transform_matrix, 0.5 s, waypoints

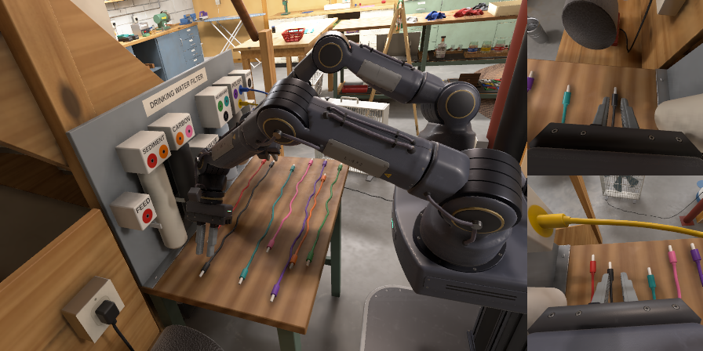R 600 -259 49, 0 -58 -82, -100 -2 1, 20. L 615 233 52, 1 57 -82, 100 -2 1, 20. Base. Camera 213 716 613, 34 -78 -52, -94 -33 -12
right matrix: 0.019 -1.000 0.000 0.600 -0.818 -0.015 -0.575 -0.259 0.575 0.011 -0.818 0.049; gripper: 0.020
left matrix: 0.011 1.000 0.014 0.615 0.824 -0.017 0.566 0.233 0.567 0.005 -0.824 0.052; gripper: 0.020
base: 0.000 0.000 0.000

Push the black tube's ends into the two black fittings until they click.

right matrix: -0.011 -1.000 -0.002 0.611 -0.819 0.010 -0.574 -0.268 0.574 -0.004 -0.819 0.041
left matrix: -0.006 1.000 -0.008 0.615 0.821 0.009 0.570 0.241 0.571 -0.003 -0.821 0.041
